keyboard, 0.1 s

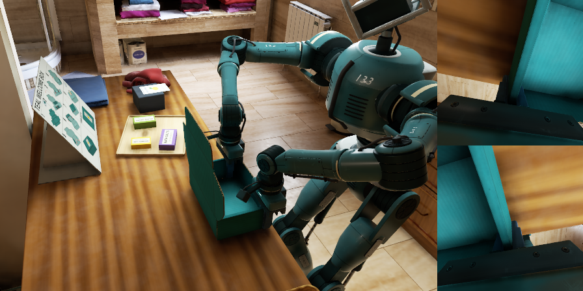R 52 749 978, 1 100 0, -35 0 94, 9. L 147 747 757, 1 100 0, -35 0 94, 9. Base. Camera 778, 1 55 83, 100 -3 0

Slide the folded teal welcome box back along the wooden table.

R> a9 s1 x9 L> a10 s1 x8
